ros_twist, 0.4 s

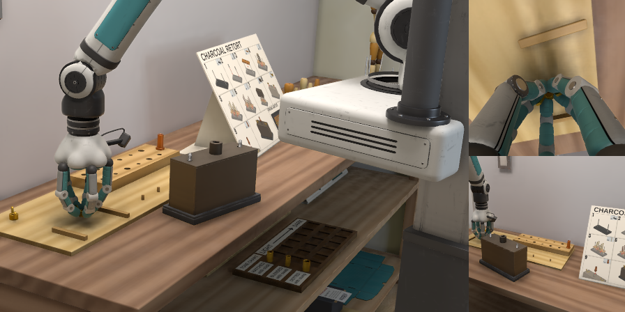R 561 274 37, 0 -1 -100, -54 84 -1, 13, tips 0 -9 145, 11 -3 147, 10 13 146, -11 14 146, -11 -4 148. Base. Camera -531 1188 580, 60 -75 -29, -77 -64 6

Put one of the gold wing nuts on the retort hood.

twist: {linear: {x: 0.008, y: -0.155, z: 0.112}, angular: {x: 0.00, y: 0.00, z: 0.23}}
gripper: {position: 0.000}
thumb: {thumb_x: 0.000, thumb_y: 0.000, thumb_z: 0.000}
index: {index_x: 0.000, index_y: 0.000, index_z: 0.000}
middle: {middle_x: 0.000, middle_y: 0.000, middle_z: 0.000}
ring: {ring_x: 0.000, ring_y: 0.000, ring_z: 0.000}
little: {little_x: 0.000, little_y: 0.000, little_z: 0.000}
cmd_vel: {linear: {x: 0.000, y: 0.000}, angular: {z: 0.000}}
